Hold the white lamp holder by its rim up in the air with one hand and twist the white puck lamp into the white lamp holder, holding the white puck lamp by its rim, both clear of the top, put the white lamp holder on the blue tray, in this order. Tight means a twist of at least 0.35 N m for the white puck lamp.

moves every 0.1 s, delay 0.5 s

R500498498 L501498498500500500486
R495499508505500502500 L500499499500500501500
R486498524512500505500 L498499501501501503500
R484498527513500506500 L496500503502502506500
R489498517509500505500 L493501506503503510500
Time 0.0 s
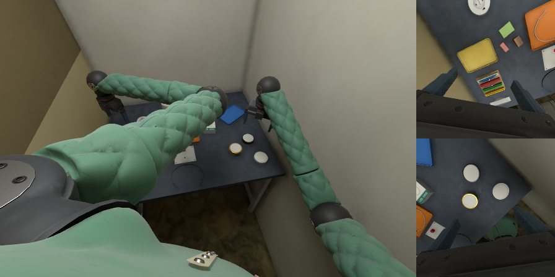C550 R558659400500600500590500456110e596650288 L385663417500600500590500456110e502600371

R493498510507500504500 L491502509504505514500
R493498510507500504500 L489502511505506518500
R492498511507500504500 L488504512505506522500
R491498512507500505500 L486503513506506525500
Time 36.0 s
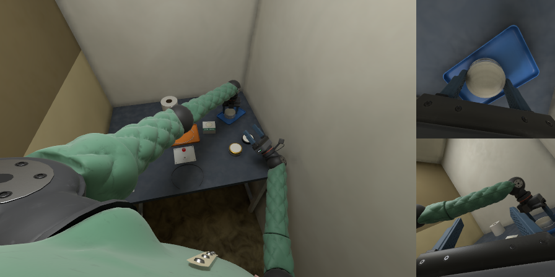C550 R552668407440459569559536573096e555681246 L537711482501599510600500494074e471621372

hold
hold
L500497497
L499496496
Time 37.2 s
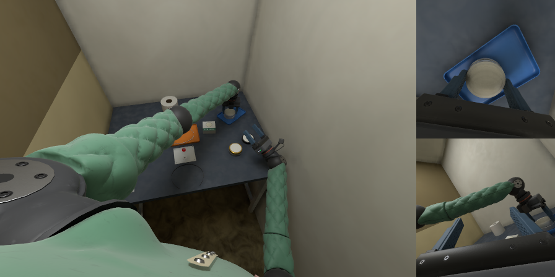C550 R552668407440459569559536573096e555681245 L537711481501599511600500493074e470622371

hold
L500495497
L500488496
L499479495
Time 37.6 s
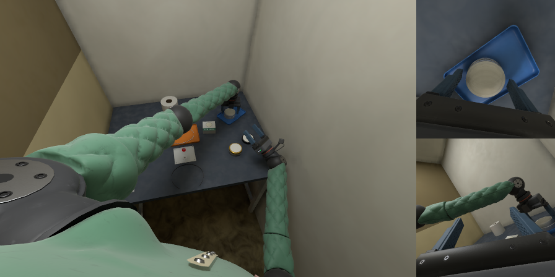C550 R552668407440459569559536573096e555681246 L537711482501599511600500493092e470621371

L497476493
R500498498 L496476489
L496479488
L497481489500500500500
L498486491
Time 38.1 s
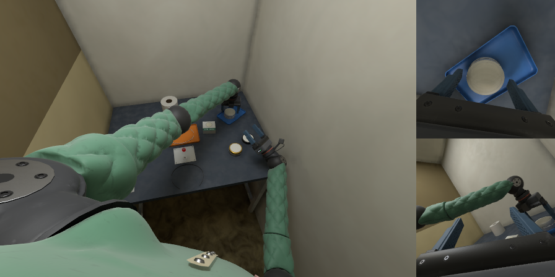C550 R552669407440459569559536573096e555681245 L536707481501599511600500493092e466622372

L499491494
hold
L500497498
hold
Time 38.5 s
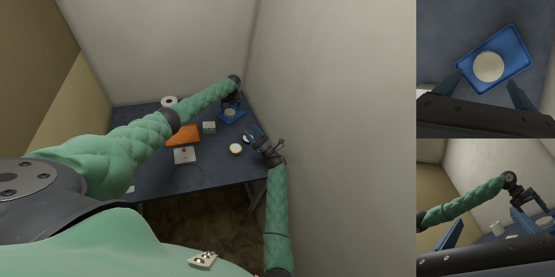C550 R552668407440459569559536573096e555681246 L535698477501599511600500493092e457625371

hold
hold
hold
L500497498
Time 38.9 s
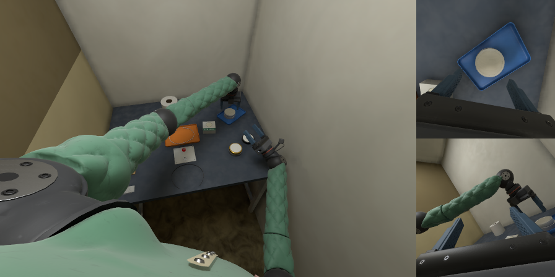C550 R552668407440459569559536573096e555681246 L535696476501599511600500493092e455625371

hold
hold
hold
hold
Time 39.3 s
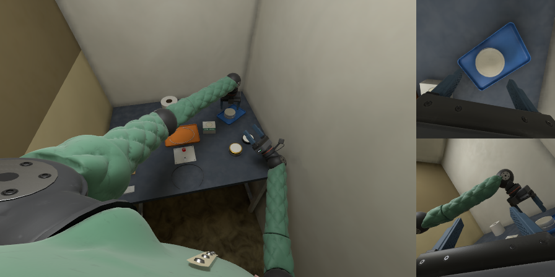C550 R552668407440459569559536573096e555681246 L535696476501599511600500493092e455625371

hold
hold
hold
hold
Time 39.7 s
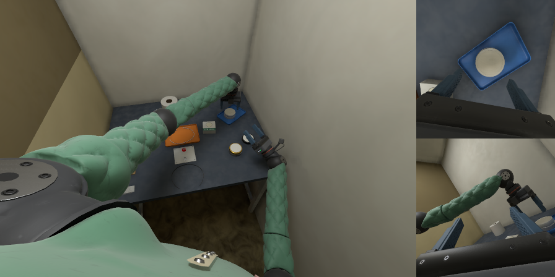C550 R552668407440459569559536573096e555681246 L534696476501599511600500493092e454625371

done
